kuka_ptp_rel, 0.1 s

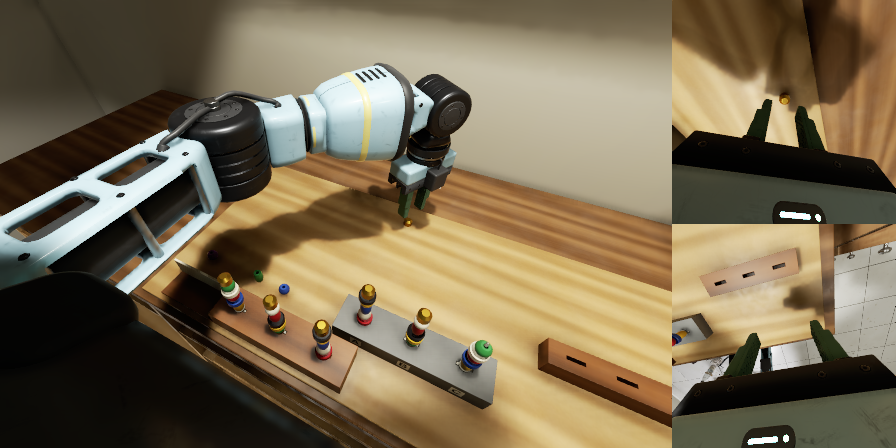R joints 125 72 -82 128 100 -99 58, 389 -318 962, -1 0 -100, -1 -100 0, 70. L joints 116 10 -89 55 87 -88 103, 644 86 863, 0 0 -100, 86 -52 1, 34. Torso joints 368. Base. Camera 199 35 1269, 61 30 -74, 45 -90 0

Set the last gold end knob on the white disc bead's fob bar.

L: PTP_REL {A1 -0.79, A2 -0.31, A3 -0.12, A4 -0.69, A5 -0.46, A6 0.69, A7 -0.36}
